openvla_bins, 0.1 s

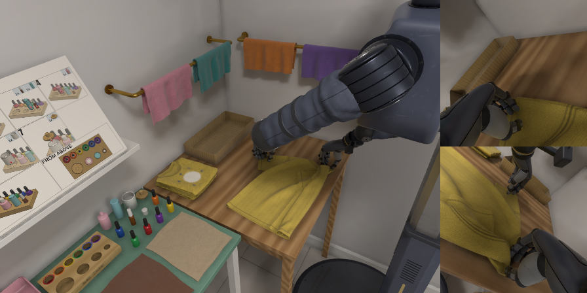R 454 78 1287, 7 81 59, -79 -32 53, 15, tips 14 31 124, 21 62 126, 4 61 125, -13 62 122, -27 64 109. L 205 48 1349, 7 80 59, 49 49 -72, 14, tips 15 -32 124, 21 -61 126, 4 -61 125, -12 -62 122, -28 -64 109. Base. Camera 858, -8 -81 -58

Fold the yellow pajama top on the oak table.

125 129 127 128 126 126 44 129 128 129 128 128 128 128 128 128 128 128 128 128 128 128 124 130 125 128 126 127 37 128 128 128 128 128 128 128 128 128 128 128 128 128 128 128 128 128 126
